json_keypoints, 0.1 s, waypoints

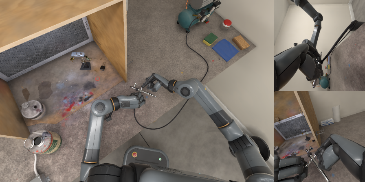R 485 157 155, -35 72 -60, 91 42 -2, 0, tips 24 44 81, 24 48 124, 6 44 75, -13 40 67. L 434 173 143, 77 -35 -53, 16 91 -37, 0, tips 17 -32 108, 24 -52 110, 6 -45 63, -14 -43 56. Camera 159 181 860, 38 1 -92, 17 -98 5
{"right": {"points": [526.3, 70.6, 227.4, 475.5, 152.8, 155.5, 493.6, 161.2, 155.0], "thumb": [23.7, 43.9, 80.5], "index": [23.5, 47.6, 124.0], "middle": [5.6, 44.0, 74.8], "ring": [-13.1, 39.7, 66.9]}, "left": {"points": [341.4, 215.1, 206.8, 435.4, 182.3, 139.1, 432.1, 163.6, 146.7], "thumb": [16.5, -31.7, 108.3], "index": [24.4, -52.2, 109.9], "middle": [5.6, -45.2, 63.4], "ring": [-13.6, -43.2, 56.2]}}

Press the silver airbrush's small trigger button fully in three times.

{"right": {"points": [522.5, 72.5, 226.5, 471.8, 154.6, 154.6, 489.9, 163.0, 154.2], "thumb": [24.0, 44.1, 80.3], "index": [23.4, 46.1, 124.1], "middle": [5.6, 44.0, 74.7], "ring": [-13.0, 39.7, 66.8]}, "left": {"points": [341.4, 215.0, 207.3, 435.6, 182.3, 139.6, 432.2, 163.1, 147.4], "thumb": [20.4, -49.8, 98.5], "index": [23.5, -35.8, 97.9], "ring": [-13.4, -42.4, 56.6]}}
